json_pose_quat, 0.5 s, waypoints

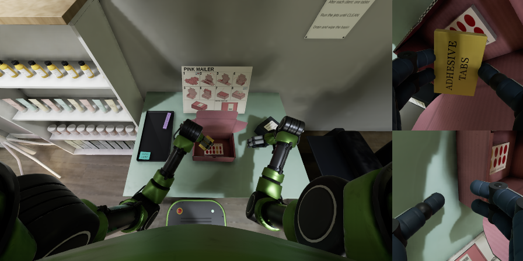R 442 -302 107, 6 63 -77, -3 77 63, 28, tips 0 -23 145, 12 22 146, -12 22 146. L 452 -49 122, 1 -50 -87, 73 59 -33, 44, tips 0 30 145, 12 -31 146, -12 -31 146. Base. Head 0 60. Camera 99 -1 861, 50 0 -87, 0 -100 0
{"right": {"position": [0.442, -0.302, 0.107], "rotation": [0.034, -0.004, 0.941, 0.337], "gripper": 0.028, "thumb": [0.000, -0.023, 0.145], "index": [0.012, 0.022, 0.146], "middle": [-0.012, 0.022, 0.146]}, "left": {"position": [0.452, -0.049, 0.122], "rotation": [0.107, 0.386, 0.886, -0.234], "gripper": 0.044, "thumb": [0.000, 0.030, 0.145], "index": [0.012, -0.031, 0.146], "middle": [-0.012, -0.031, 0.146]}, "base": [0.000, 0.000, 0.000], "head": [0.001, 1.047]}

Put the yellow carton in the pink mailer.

{"right": {"index": [0.012, 0.022, 0.147]}, "left": {"position": [0.458, -0.101, 0.092], "rotation": [0.006, 0.703, 0.711, -0.009], "gripper": 0.029, "thumb": [0.000, 0.015, 0.141], "index": [0.012, -0.016, 0.143], "middle": [-0.012, -0.018, 0.144]}}
